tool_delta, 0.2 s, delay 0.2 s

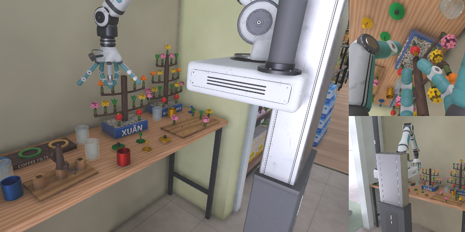R -254 215 933, 1 100 1, -27 -1 96, 33, tips 0 -25 146, 113 -36 129, 14 19 146, -15 20 146, -113 -37 129. Base. Camera 500, 2 34 94, 100 -5 0

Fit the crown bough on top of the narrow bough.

R568415537501501523503t500498501i500500500m501501501r499501501l501500500 B500500500
